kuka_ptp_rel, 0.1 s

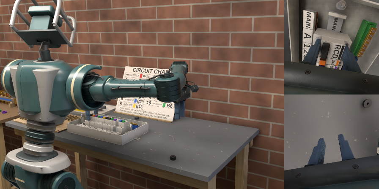R joints 118 83 -112 109 -85 94 -65, 382 -427 145, 0 0 -100, -100 0 0, 30. L joints 95 33 -102 119 -91 80 -6, 364 90 66, 0 1 -100, 100 -2 0, 45. Torso joints 406. Base. Camera -846 -1101 569, 79 57 -23, 57 -82 -3

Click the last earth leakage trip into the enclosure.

L: PTP_REL {A1 0.06, A2 0.15, A3 0.03, A4 0.10, A5 0.06, A6 0.05, A7 -0.06}
L: GRIP(56.5)
